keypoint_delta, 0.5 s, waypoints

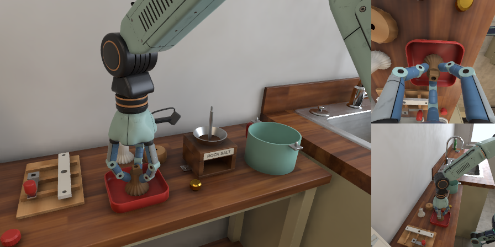R -96 337 465, 0 100 -1, -6 -1 -100, 21, tips 0 -18 146, 17 10 145, -15 8 145. Base. Camera 381, 1 42 91, 100 -3 0

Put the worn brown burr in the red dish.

R500489501501499519499499478t500489501i509505502m490506501 B500500500
